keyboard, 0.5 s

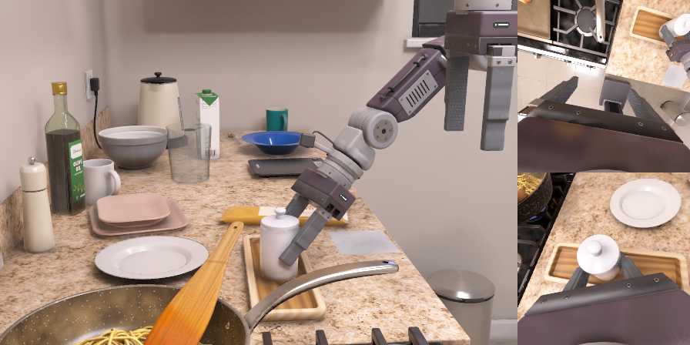R 34 393 994, -61 74 -27, -41 0 91, 60. L 265 148 776, 0 100 0, -7 0 100, 110. Camera 447, 0 25 97, 100 0 0

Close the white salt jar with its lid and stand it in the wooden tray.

R> f1 z24 L> d1
